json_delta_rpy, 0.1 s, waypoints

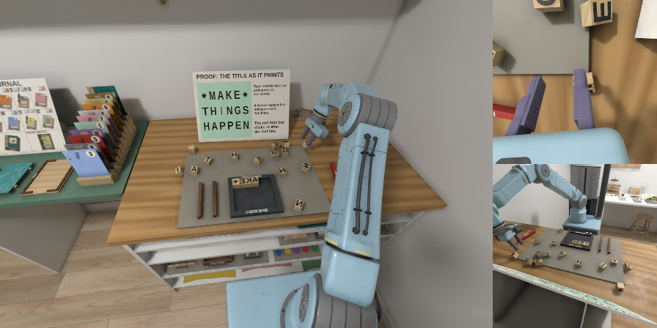R 666 -150 71, -6 37 -93, 99 16 0, 36. Camera 20 175 621, 68 -8 -72, -12 -99 0

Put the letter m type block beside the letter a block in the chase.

{"arm": {"position": {"x": 18.7, "y": -25.9, "z": -3.3}, "rotation": {"roll": 2.7, "pitch": -0.4, "yaw": 0.7}}}
